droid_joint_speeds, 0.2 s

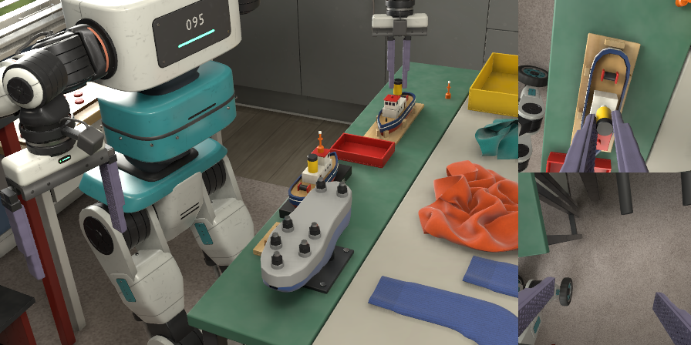R joints 109 89 -87 109 -82 111 -153, 341 -467 1048, 0 0 -100, -10 -100 0, 128. L joints 86 109 -92 107 -80 78 -63, 294 524 903, 10 -18 -98, 86 51 0, 20. Torso joints 361. Base. Camera 1089 -901 1641, -57 64 -52, 77 63 -7

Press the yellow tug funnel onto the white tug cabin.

[0.00, 0.00, 0.00, 0.00, 0.00, 0.00, 0.00, 0.00, 0.00, 0.00, -0.01, 0.02, 0.00, -0.01, 0.01, 1.00, 0.000, 0.000, 0.000, 0.00]
